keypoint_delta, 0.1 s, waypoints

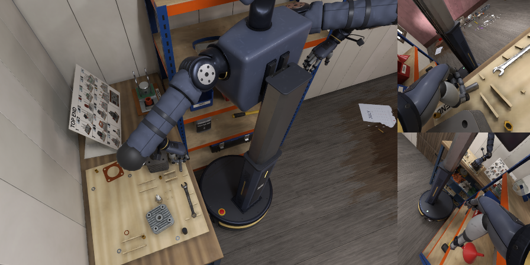R 564 893 968, 0 100 0, -87 0 -49, 96, tips 15 -12 123, 21 106 124, 4 106 125, -13 107 122, -28 104 102. L -133 1097 552, -1 98 -18, -99 -3 -14, 0, tips 18 -40 100, 20 -54 98, 6 -44 72, -10 -40 64, -21 -39 57. Base. Camera 1135, -3 83 55, 100 4 0

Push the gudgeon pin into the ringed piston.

R500500501500501499501501498t500500500i500500500m500500500r500500500 L501519499485500498514502505t499515507i497486509m500500502r500500502l500500502 B500500500
